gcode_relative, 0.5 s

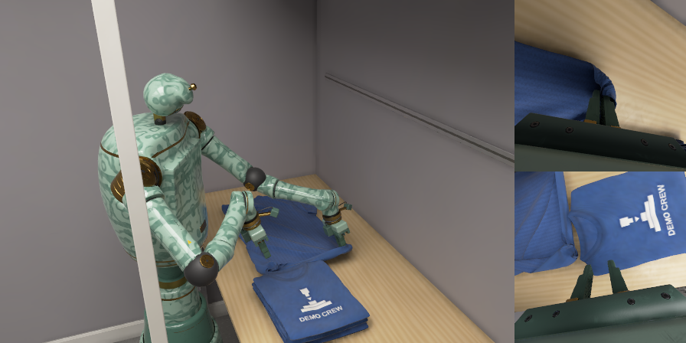R 374 -50 182, 29 17 -94, 50 -87 0, 28. L 625 194 61, 31 -2 -95, 55 -81 19, 4. Base. Camera 653 -1358 1072, -20 89 -41, 98 20 -4

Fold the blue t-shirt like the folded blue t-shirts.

T2 G91 G1 X-21.9 Y-20.3 Z31.3 A-4.1 B3.8 C16.3 S6.4
